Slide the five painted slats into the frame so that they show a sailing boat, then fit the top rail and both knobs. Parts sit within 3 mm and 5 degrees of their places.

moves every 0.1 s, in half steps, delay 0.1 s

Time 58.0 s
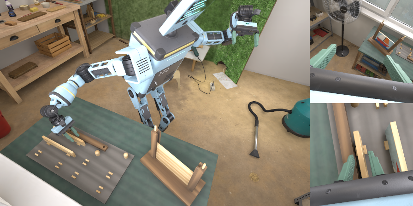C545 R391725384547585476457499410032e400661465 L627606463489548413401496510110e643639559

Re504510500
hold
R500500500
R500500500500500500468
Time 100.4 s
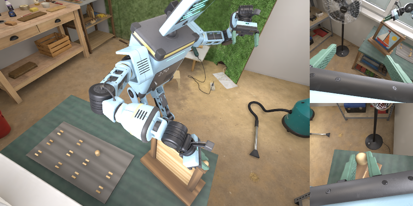C545 R558660320565575492487501401024e455618364 L627606463489548413401496510110e643639559

hold
hold
R498500501
hold
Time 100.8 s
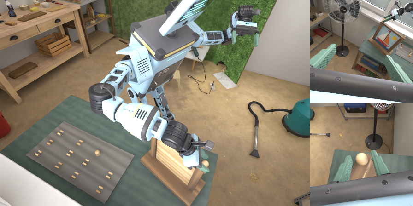C545 R558659320566575492487501401044e455618364 L627606463489548413401496510110e643639559

hold
hold
R500474500
R496446500500500500497
R477430508
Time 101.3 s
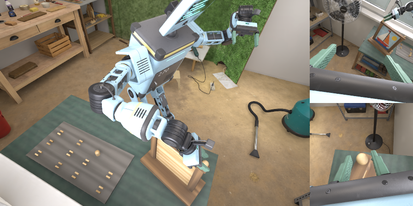C545 R558655320566575492487501401043e455617364 L627606463489548413401496510110e643639559

R451438519
R422462528
R402490534
R394514536
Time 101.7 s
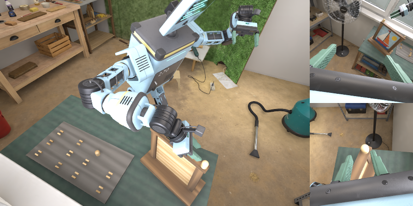C545 R546645325565575491487500401041e446615367 L627606463489548413401496510110e643639559

R397528537
R399540536
R402548534
R406556532501500502500e425560556
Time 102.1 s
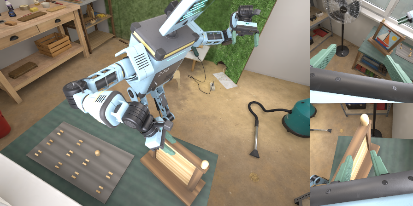C545 R524651332566575491487500401041e426625376 L627606463489548413401496510110e643639559

R408560531e433550561
R408562531e437550570
R408562531
R410558532
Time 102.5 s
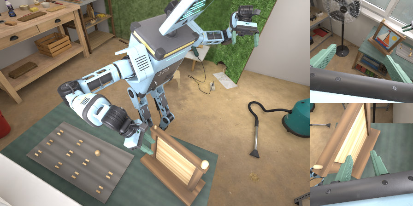C545 R504664339565575491486500401041e411637390 L627606463489548413401496510110e643639560

R410560532
R410562532
R410560532499500503500
R410560532
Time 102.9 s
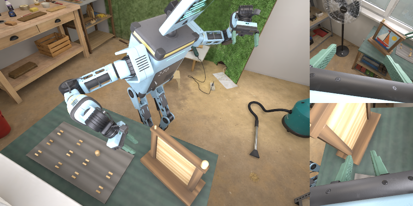C545 R484676346565575491486500401041e401648408 L627606463489548413401496510110e643639560

R410562532e479524579
R410562532
R410560530
R410560532
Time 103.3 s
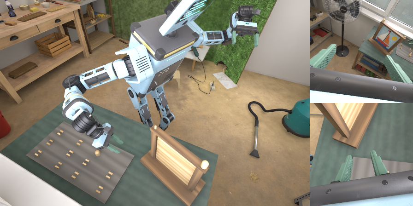C545 R465689352565576490486499401041e397655425 L627606463489548413401496510110e643639560

R410560532
R410560532
R410560532
R412558531
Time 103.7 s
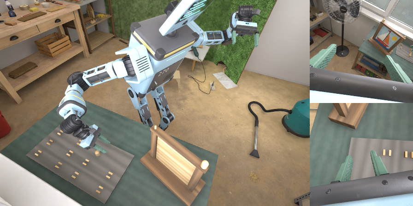C545 R446702359565576489486498401041e396660439 L627606463489548413401496510110e643639560

R419554527
R437542522
R457530516
R477516508
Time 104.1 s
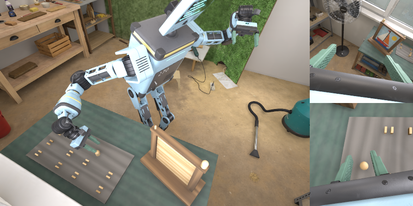C545 R430713364565576489486498401041e397662447 L627606463489548413401496510110e643639560

hold
hold
hold
R501520502
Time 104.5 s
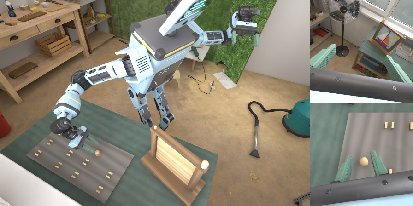C545 R428714364564576489486498401041e397663447 L627606463489548413401496510110e643639560

R501540502
R500552500
R502552499
R502546499
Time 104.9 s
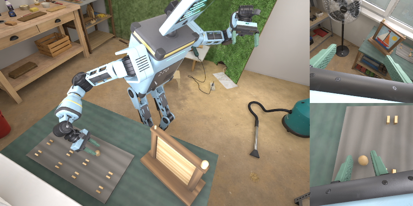C545 R428723364564576489485498401041e399665447 L627606463489548413401496510110e643639560

R500536500
R500522500
hold
hold
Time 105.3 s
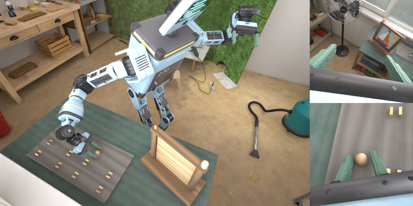C545 R428729364564576489485498401041e400669445 L627606463489548413401496510110e643639560

hold
R500498500500500500460
hold
R500500500
hold
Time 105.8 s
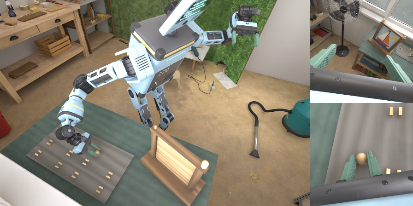C545 R428729364564576489485498401025e400669445 L627606463489548413401496510110e643639560

R500488500
R500464500
R500436500
R501414502
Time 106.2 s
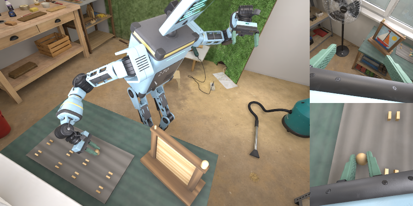C545 R428724364564576489485498401025e399667446 L627606463489548413401496510110e643639560

R512402501502498499500
R528402501
R543408500
R556414499
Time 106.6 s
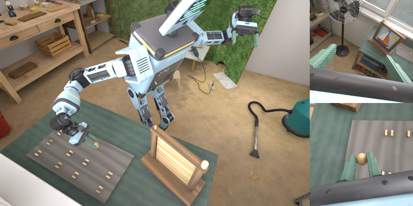C545 R432703365564576490486499401025e396659448 L627606463489548413401496510110e643639560

R568418500
R573424502500500500500
R575428501
R575428501
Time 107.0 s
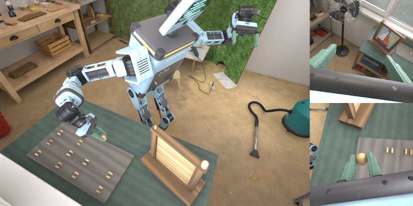C545 R447686365564576491486499401025e394654446 L627606463489548413401496510110e643639560

R577428500e503508460
R577428500e505508450
R576426498
R575428501
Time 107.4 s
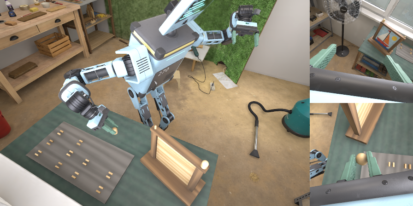C545 R463671366564576491487499401025e394653438 L627606463489548413401496510110e643638560

R577426500
R577428500
R580432498
R586438495499502498500
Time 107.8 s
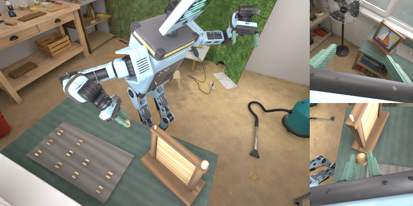C545 R480655366564576491487500401025e395647423 L627606463489548413401496510110e643639560

R587456490
R586482483
R568508484
R537528489
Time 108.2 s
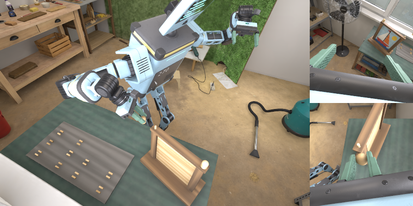C545 R498648364564576491487500401025e401640405 L627606463489548413401496510110e643639560

R512528496e504508498
R500516500
hold
hold
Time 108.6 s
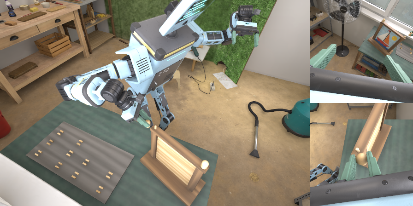C545 R501653363564576491486500401025e403640402 L627606463489548413401496510110e643639559

hold
R522500504
R543502509
R548508509500498500500
R535514506
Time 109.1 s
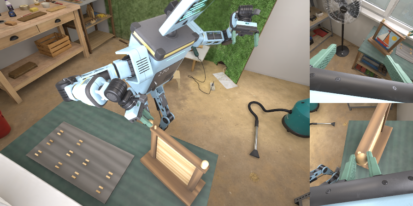C545 R505653364564576491486500401025e404639399 L627606463489548413401496510110e643639559

R518514504
R505512502
R500510500
R499512498
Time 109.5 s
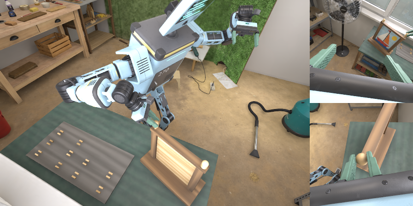C545 R510656365565576492487500401025e406637396 L627606463489548413401496510110e643639559

R500512500
R500514500500500500500
R500514500
hold
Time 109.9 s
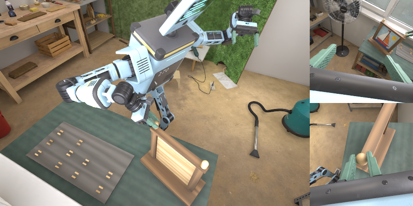C545 R510657365565575491487499401025e406638397 L627606463489548413401496510110e643639559

hold
R500516500
R500520500
R500522500
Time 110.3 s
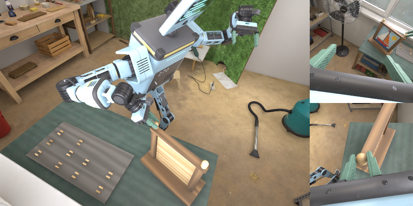C545 R510657365566575491487499401025e405638398 L627606463489548413401496510110e643639559

R500526500
R500528500
R500528500e501508502
Re502506499
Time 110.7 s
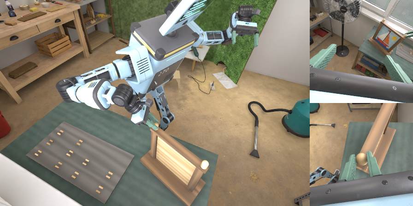C545 R510659365566574491487499401025e405639398 L627606463489548413401496510110e643639559

hold
hold
hold
R500512500
R500508500
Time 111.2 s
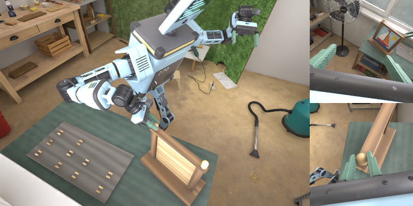C545 R510660365566574490487499401025e405639399 L627606463489548413401496510110e642638560

R500502500
R500500500
R500498500
hold
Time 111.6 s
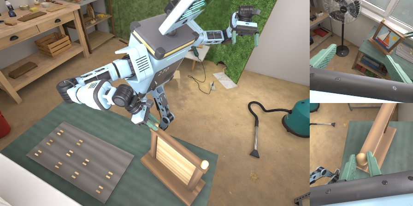C545 R510660365565575491487500401025e405639398 L627606463489548413401496510110e642638560

hold
R500498500500500500519
hold
R500496500
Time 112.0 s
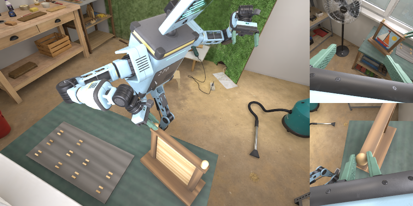C545 R510659365565575491487500401032e405639398 L627606463489548413401496510110e642638560

hold
hold
hold
R500480500500500500536
R497458499
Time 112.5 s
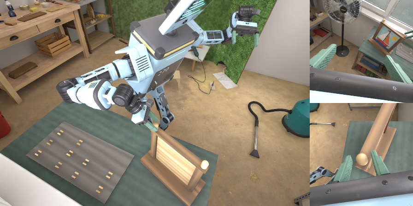C545 R510659365565576491487500401044e406639397 L627606463489548413401496510110e642638560

R485442490
R473440478
R452456462
R434476449
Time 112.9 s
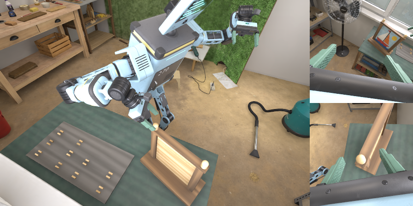C545 R507648362565576491487499401080e407639396 L627606463489548413401496510110e642638560

R424486443
R426488442
R430490445e495500507
R437490450e496494505
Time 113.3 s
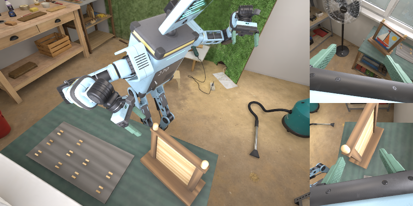C545 R492644351565575491487499401080e405641398 L627606463489548413401496510110e642638560

R451492463
R468494474
R484498486
hold
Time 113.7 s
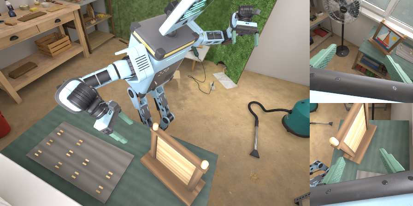C545 R482642342565575491487499401080e405641399 L627606463489548413401496510110e643639560

hold
hold
hold
hold
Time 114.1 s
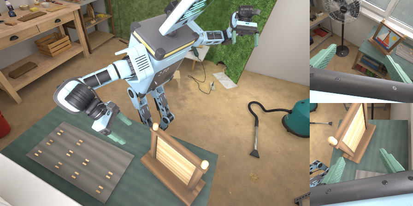C545 R481641342565575491487499401080e405641399 L627606463489548413401496510110e643639560

hold
hold
hold
hold
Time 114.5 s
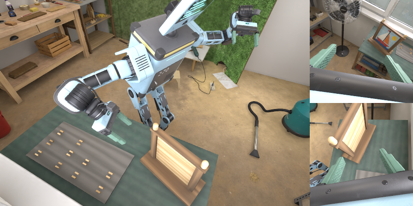C545 R481642342565575491487499401080e405641399 L627606463489548413401496510110e643639560

done
